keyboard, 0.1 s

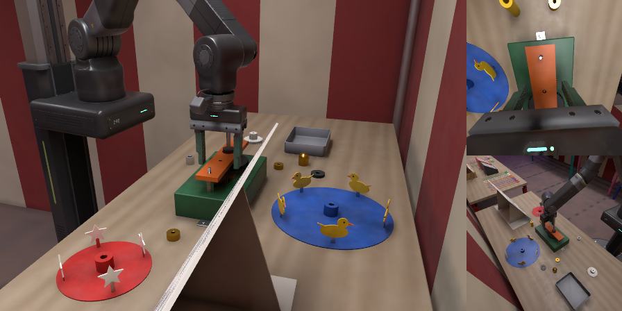R -32 326 776, 0 100 0, -95 0 31, 70. Base. Camera 426, 0 38 93, 100 1 0

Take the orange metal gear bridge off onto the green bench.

> x36
